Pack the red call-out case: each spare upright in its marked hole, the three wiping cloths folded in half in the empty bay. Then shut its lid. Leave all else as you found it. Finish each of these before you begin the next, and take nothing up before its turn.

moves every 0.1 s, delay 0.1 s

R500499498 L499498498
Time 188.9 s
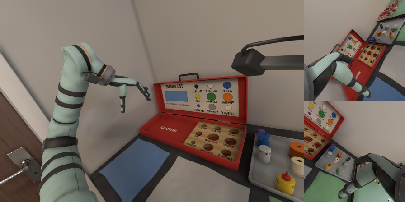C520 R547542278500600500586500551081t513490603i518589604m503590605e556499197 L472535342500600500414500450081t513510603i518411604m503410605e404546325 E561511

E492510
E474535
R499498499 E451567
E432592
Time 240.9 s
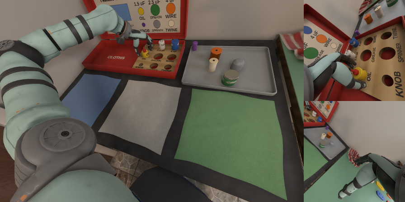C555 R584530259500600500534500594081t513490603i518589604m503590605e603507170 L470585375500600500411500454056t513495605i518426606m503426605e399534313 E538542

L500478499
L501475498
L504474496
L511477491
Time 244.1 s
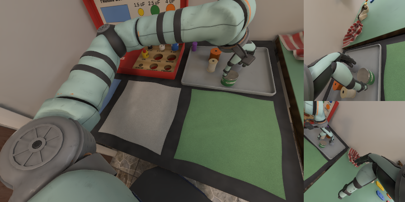C555 R584530259500600500534500594081t513490603i518589604m503590605e603507170 L549581320500600500411500454061t513498605i518424606m503424605e457545330 E538542

L499512499
L499509500
L499505500
L498502500
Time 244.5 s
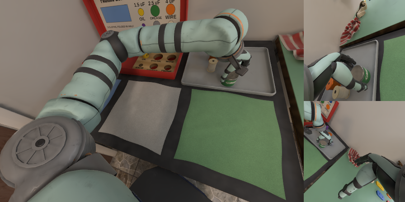C555 R584530259500600500534500594081t513490603i518589604m503590605e603507170 L549588320500600500411500454061t513498605i518424606m503424605e457549330 E538542

hold
L499498499
hold
Lt500498500m500503500
Lt500495500i500502500m500505500
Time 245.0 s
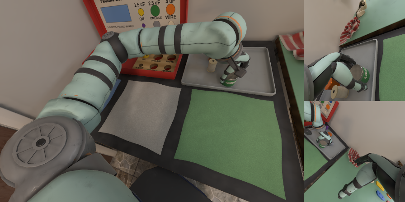C555 R584530259500600500534500594081t513490603i518589604m503590605e603507170 L549588320500600500411500454061t513498605i518424606m503424605e457549330 E538542

Lm500505500
Lt500496500i500502500m500505500
Lt500496500i500502500m500505500
Lt500496500i500502500m500505500
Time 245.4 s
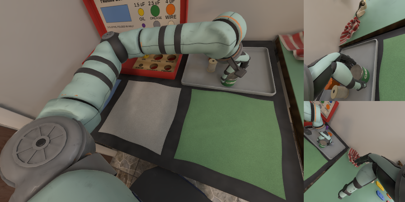C555 R584530259500600500534500594081t513490603i518589604m503590605e603507170 L549588320500600500411500454052t513493605i518426606m503431605e457549330 E538542

Lt500496500i500502500m500505500
Lt500496500i500503500m500505500
Lt500496500m500501500
Lt500501500i500503500
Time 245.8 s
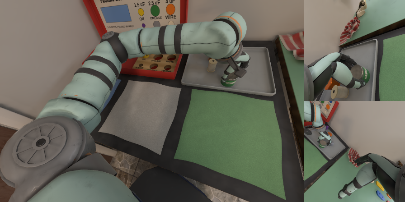C555 R584530259500600500534500594081t513490603i518589604m503590605e603507170 L549588320500600500411500454045t513489605i518429606m503435606e457549330 E538542

Li500503500
Li500504500
Li500504500
Li500505500
Li500506500
Li500507500
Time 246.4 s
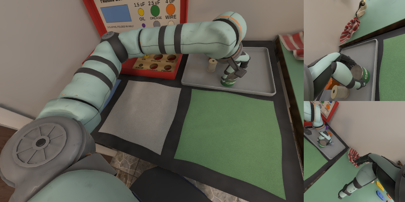C555 R584530259500600500534500594081t513490603i518589604m503590605e603507170 L549588320500600500411500454043t513491605i518435606m503435606e457549330 E538542

Lt500492499i500505499m500503499
Lt501483498i499508498m500505499
Lt501477496i499511497m500506498
Lt501480497i499512497
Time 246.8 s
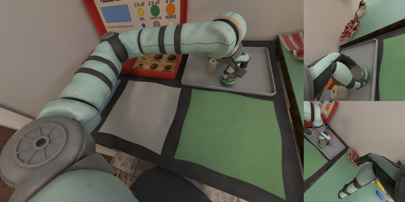C555 R584530259500600500534500594081t513490603i518589604m503590605e603507170 L549588320500600500411500454040t513489604i518437606m503437605e457549330 E538542

Lt501479496i500515496m500508498
Lt501483497i500513497m500506499
Lt501485498i500510498
Lm501505499
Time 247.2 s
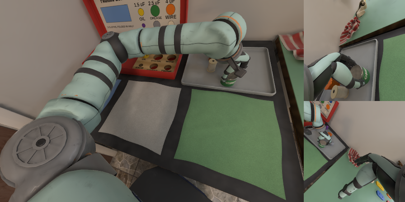C555 R584530259500600500534500594081t513490603i518589604m503590605e603507170 L549588320500600500411500454039t513489604i518438605m503437605e457549330 E538542

L499495500
L499492500i499510498
L499487499
L499483499
